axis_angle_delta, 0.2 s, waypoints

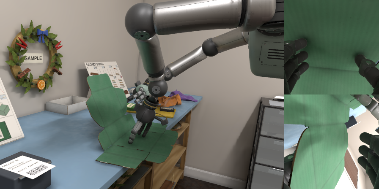R 618 -90 126, 16 91 -38, -87 31 39, 91, tips 0 -55 145, 23 54 147, 0 54 147, -23 54 147. L 515 38 24, 35 -6 -93, -6 100 -8, 79, tips 0 49 145, 23 -48 146, 0 -48 147, -23 -48 147. Base. Camera 115 974 391, 38 -91 -18, -91 -40 8

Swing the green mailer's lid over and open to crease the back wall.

right position: 1.3 0.2 0.1; rotation: 0.14 0.77 -0.62 7.6; gripper: 9.2; thumb: 0.0 -0.1 0.0; index: 0.0 0.0 0.0; middle: 0.0 0.0 0.0; ring: 0.0 0.0 0.0
left position: -0.2 -0.1 -0.9; rotation: -0.46 0.00 -0.89 0.3; gripper: 7.7; thumb: 0.0 -0.2 0.1; index: 0.0 -0.2 0.1; middle: 0.0 0.0 0.0; ring: 0.0 0.0 0.0
base: 0.0 0.0 0.0
